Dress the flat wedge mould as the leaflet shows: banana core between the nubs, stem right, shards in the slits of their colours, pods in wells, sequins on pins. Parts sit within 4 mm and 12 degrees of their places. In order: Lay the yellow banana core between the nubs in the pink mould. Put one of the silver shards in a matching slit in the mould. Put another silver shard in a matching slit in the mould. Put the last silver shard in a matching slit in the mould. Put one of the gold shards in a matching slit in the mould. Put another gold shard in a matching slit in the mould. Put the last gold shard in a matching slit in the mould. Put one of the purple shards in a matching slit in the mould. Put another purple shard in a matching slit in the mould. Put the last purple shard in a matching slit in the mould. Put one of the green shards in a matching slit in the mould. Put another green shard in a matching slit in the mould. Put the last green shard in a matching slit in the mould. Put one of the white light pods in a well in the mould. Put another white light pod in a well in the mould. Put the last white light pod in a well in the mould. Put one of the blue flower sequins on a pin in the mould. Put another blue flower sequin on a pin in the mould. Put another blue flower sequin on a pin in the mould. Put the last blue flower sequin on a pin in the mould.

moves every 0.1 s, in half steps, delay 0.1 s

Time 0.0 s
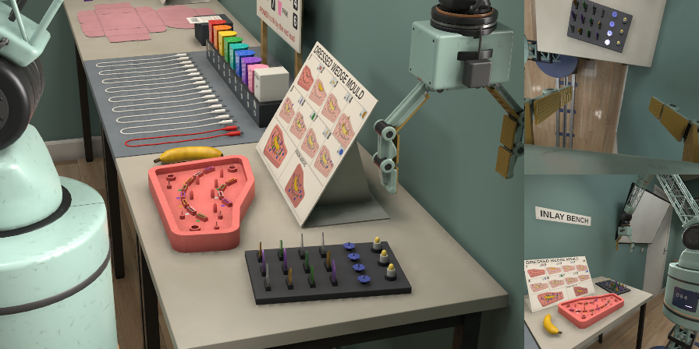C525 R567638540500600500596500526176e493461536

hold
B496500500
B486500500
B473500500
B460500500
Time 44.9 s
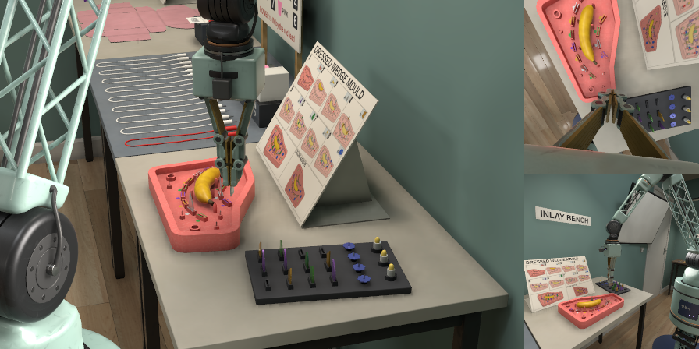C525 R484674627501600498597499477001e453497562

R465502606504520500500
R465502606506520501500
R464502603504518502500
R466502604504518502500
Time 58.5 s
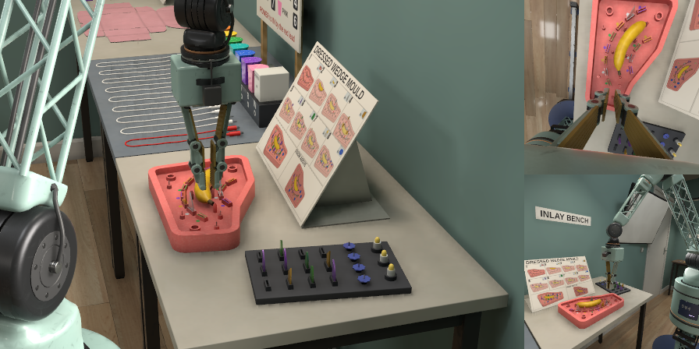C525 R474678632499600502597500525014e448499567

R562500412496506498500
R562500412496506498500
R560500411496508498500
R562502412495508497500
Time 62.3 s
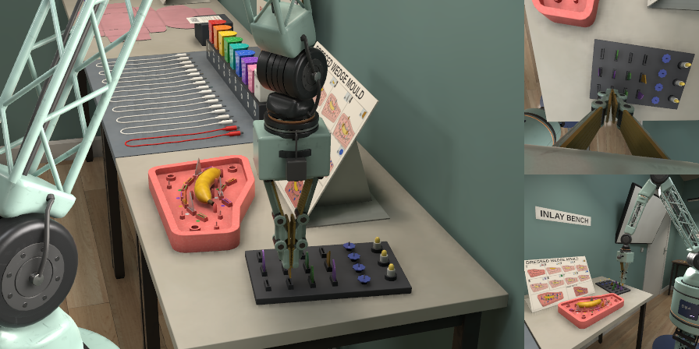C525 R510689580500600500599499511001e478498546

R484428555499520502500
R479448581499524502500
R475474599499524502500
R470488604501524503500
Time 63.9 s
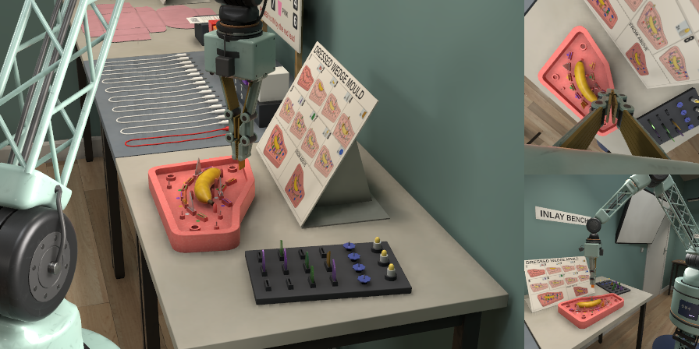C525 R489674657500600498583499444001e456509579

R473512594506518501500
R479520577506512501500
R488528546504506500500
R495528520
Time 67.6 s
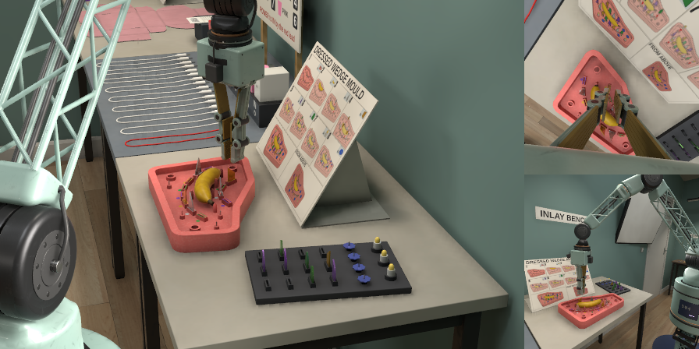C525 R484683678500600501576500435014e455520591

R553496403497470501500
R554498402498470499500
R555500400498470499500
R555500400496470500500
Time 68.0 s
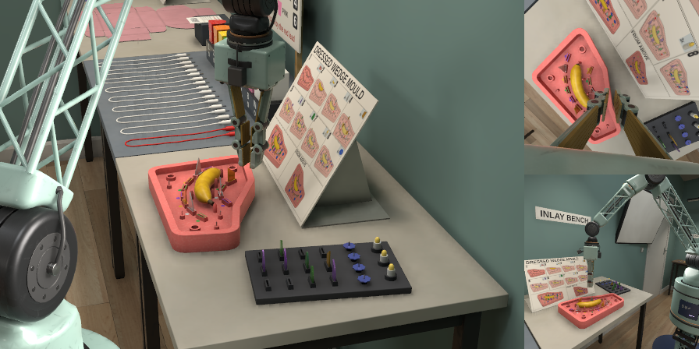C525 R493679660500600501587501452014e460511579

R556500401496472500500
R554500402496472498500
R554500402496470498500
R554500402496470498500
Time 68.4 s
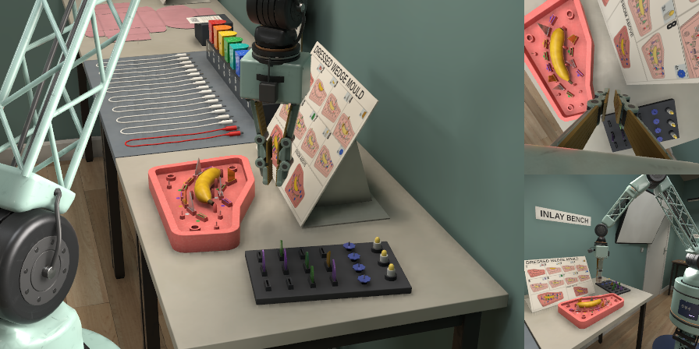C525 R506678636499600502597501475014e467505567

R555502400496470498500
R553500399496472498500
R554502402495472497500
R555504404495472497500
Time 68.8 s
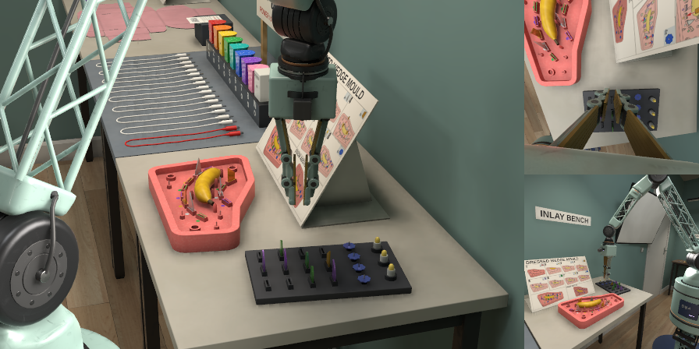C525 R518678614499600502600501497014e474501555

R547518416496480498500
R536534433496490500500
R521542462
R508538484
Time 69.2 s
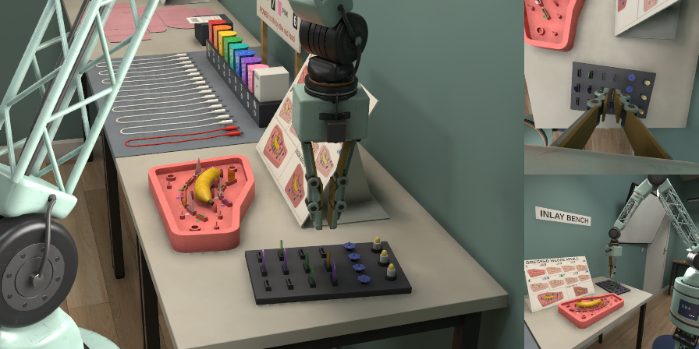C525 R527681597499600502599501512014e481500547

R502522496
hold
R500500500
hold
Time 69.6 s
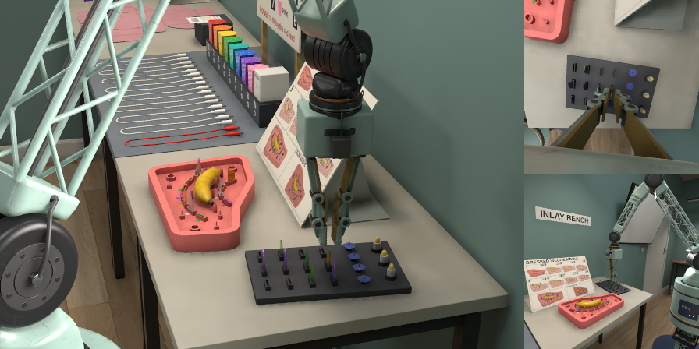C525 R529687594499600501599501512014e485503549

hold
hold
R500512500
R500522500
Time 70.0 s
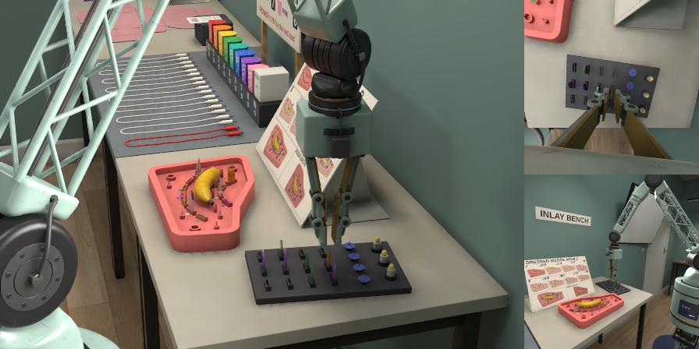C525 R529687594500600500599500512014e484503550

R501528503
R500526500
R500526500
R500522500
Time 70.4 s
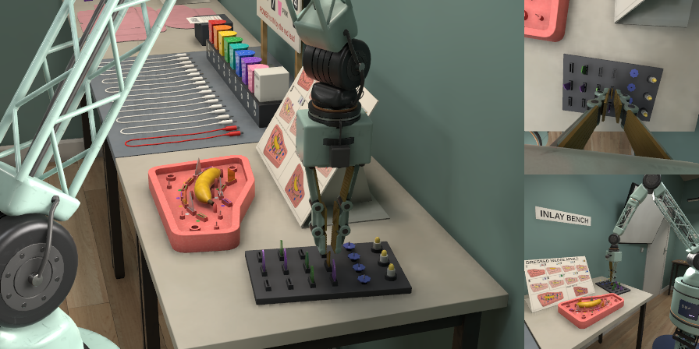C525 R529693594499600500599501512014e487506553

R500512500
R500504500
hold
R500500500501500498486
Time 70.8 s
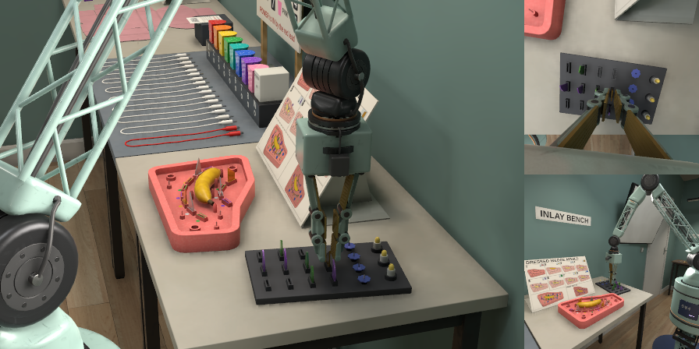C525 R529696594499600500599501512014e489507554

hold
R500500500500500500500
R500500500
hold
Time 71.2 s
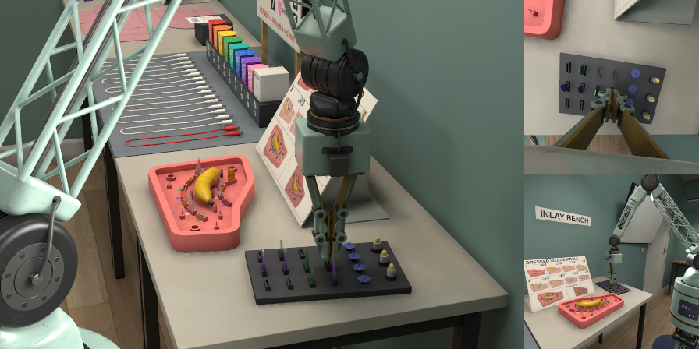C525 R529696594500600500599500512002e489507554

hold
hold
hold
R500476500
R499450502
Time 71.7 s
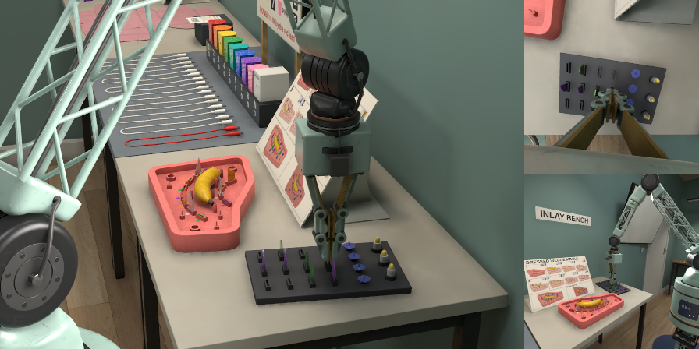C525 R529696594500600500599500512001e489507554

R490424511500506500500
R479418528499510502500
R459428551497512501500
R444452572497512501500
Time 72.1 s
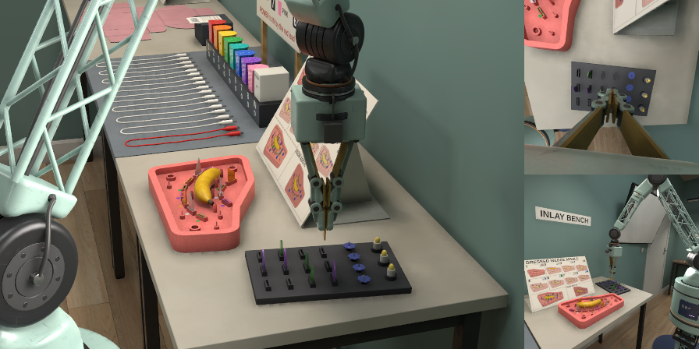C525 R526679598501600501600499507001e480499548

R433476585499512502500
R428490589501514503500
R427498591504514502500
R428502589503514504500
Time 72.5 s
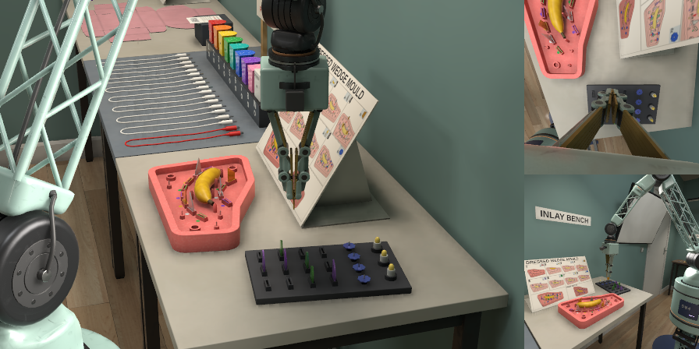C525 R513674613501600499600499498001e469498554

R428502589503514504500
R428502589503512504500
R427502589505512503500
R427502589505514503500
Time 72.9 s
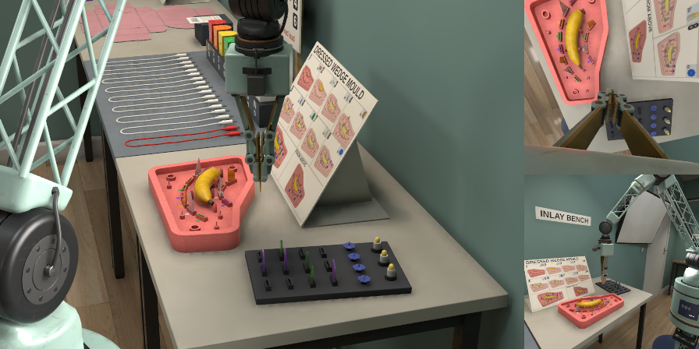C525 R496674635501600498599499487001e460501565

R427504589504514502500
R428502589504514502500
R427502591504514502500
R428502589503514504500
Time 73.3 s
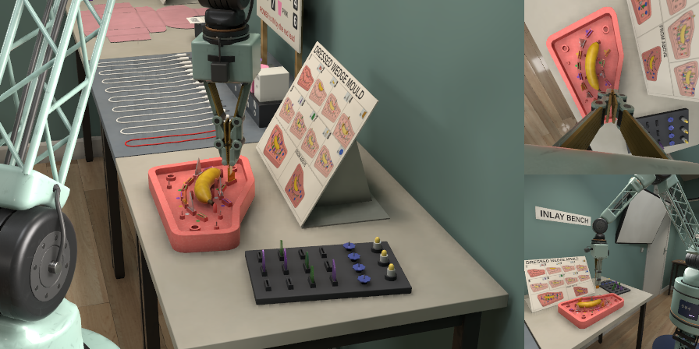C525 R481674654502600498597498476001e452505575

R428502589503512504500
R429504588505512503500
R435512581505510503500
R446520567504508502500
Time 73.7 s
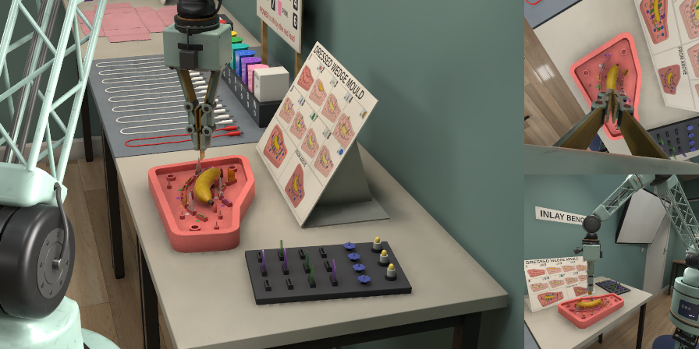C525 R466674673501600498594499467001e444512586

R468526542
R485528517
R496520504
R499512502
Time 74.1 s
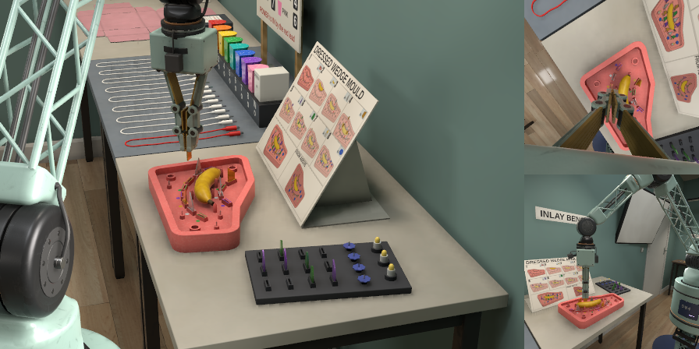C525 R460679680501600499593499464001e440518593

hold
hold
hold
R500516500
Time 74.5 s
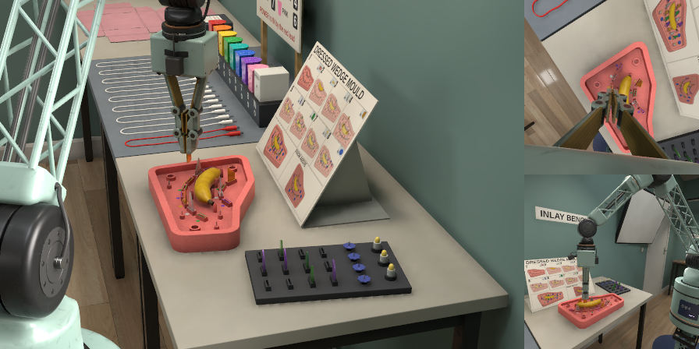C525 R460680680500600500594500465001e441518593

R500532500
R499544502
R500540500
R500532500
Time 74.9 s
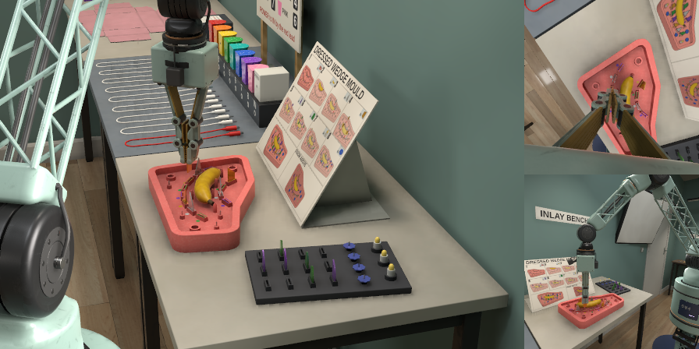C525 R460686680500600499594500465001e441521596

R500522500
R500514500
R500512500
R500512500
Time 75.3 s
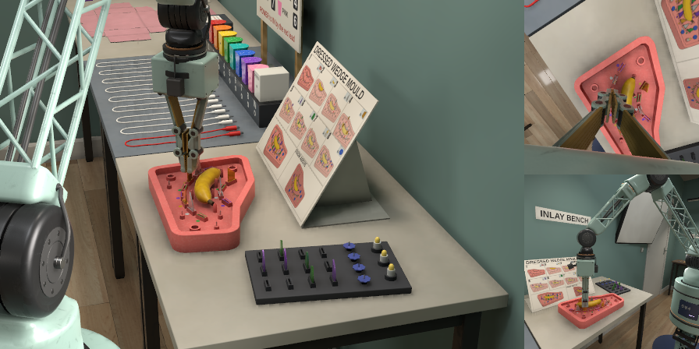C525 R460691680500600500594500465001e442523599

R500510500
hold
R500502500
hold
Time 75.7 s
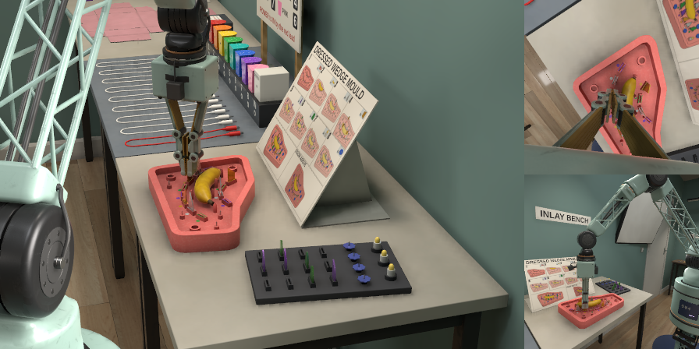C525 R460693680500600500594500465001e442524600

hold
R500502500500500500514
R500500500500500500508
hold
hold
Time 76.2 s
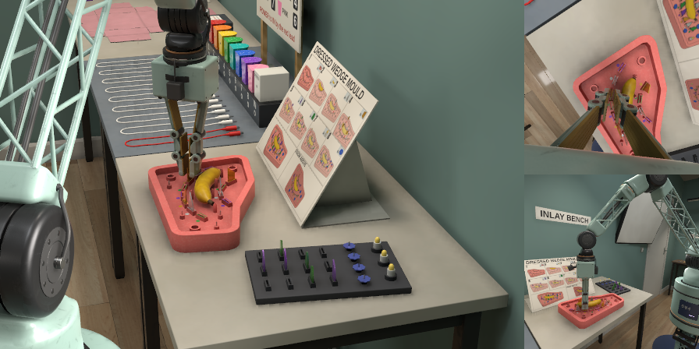C525 R460693680500600500594500465017e442524600

hold
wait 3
R500478500
R502454496
R505436485500496500500
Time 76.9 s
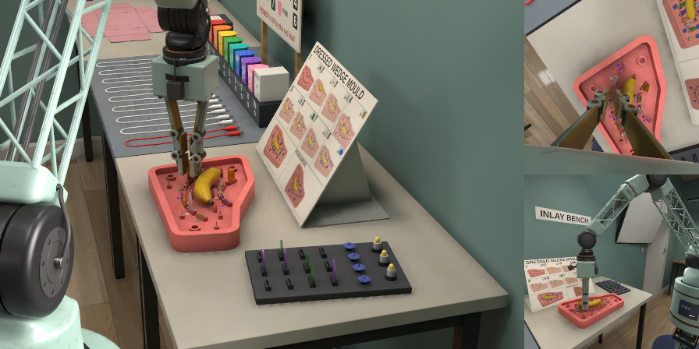C525 R460692680500600500594500465014e442524599

R513438469500492500500
R527456437500488500500
R539476412499486502500
R546494400497484501500
